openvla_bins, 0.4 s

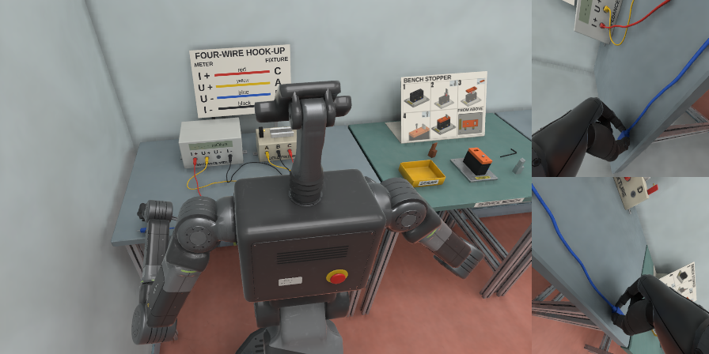R 383 104 1222, 48 62 61, -13 -64 76, 1, tips 15 35 124, 16 58 126, 7 44 69, -10 40 61, -21 40 55. L -415 179 1157, -50 70 51, 12 64 -76, 2, tips 15 -32 124, 16 -56 126, 6 -44 70, -10 -41 61, -21 -40 55. Base. Camera 892, -2 -76 -65

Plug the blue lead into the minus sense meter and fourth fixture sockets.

105 92 117 126 96 101 1 127 122 130 127 133 131 128 128 125 128 128 127 128 128 127 153 87 122 129 159 154 0 128 128 128 128 128 128 128 128 127 128 127 126 128 127 127 128 128 128
